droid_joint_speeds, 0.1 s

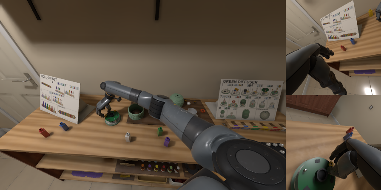R joints 69 19 -53 47 97 -71 -64, 665 7 67, 0 1 -100, -7 100 1, 19, tips 17 29 124, 25 65 125, 6 65 125, -13 40 67. L joints -6 57 37 135 67 -99 20, 427 428 292, 0 1 -100, -100 0 0, 96, tips 17 13 122, 29 -106 123, 6 -107 125, -18 -107 121. Torso joints 703. Base. Head -25 38. Camera 128 -37 611, 71 -33 -62, -43 -90 0

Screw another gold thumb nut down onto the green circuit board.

[0.37, -0.48, 0.12, -1.09, 0.10, -0.36, -0.87, 0.80, 0.000, 0.000, 0.000, 0.000, 0.000, 0.000, 0.000, 0.000, 0.000, 0.000, 0.000, 0.000, -0.01, -0.01, 0.01, -0.01, 0.00, 0.00, -0.01, 0.00, 0.000, 0.000, 0.000, 0.000, 0.000, 0.000, 0.000, 0.000, 0.000, 0.000, 0.000, 0.000, 0.001, 0.000, 0.000, 0.00, 0.00, 0.00]
